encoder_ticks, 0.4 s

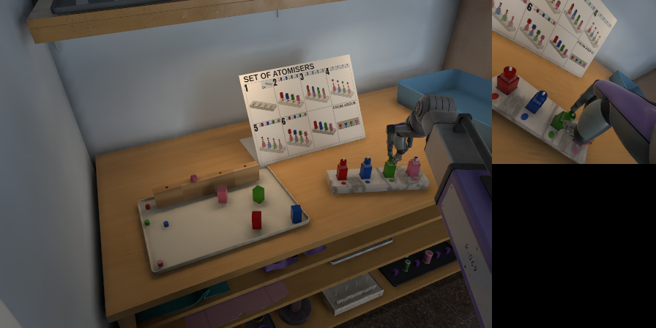R joints 50 97 112 7 -60 -11, 526 -510 896, 0 0 -100, 77 -64 1, 7, tips 16 30 122, 15 67 122, 6 38 89, -9 32 81, -18 33 72. Torso joints 522. Base. Camera 170 331 1466, 63 -52 -57, -66 -75 -5
2614,3154,112,2125,1361,1921,7,16,30,122,15,67,122,6,38,89,-9,32,81,-18,33,72,522,0,0,2048

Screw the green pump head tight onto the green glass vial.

2614,3153,113,2125,1361,1921,0,1,37,121,30,60,122,6,37,88,-9,32,81,-18,34,72,522,0,0,2048
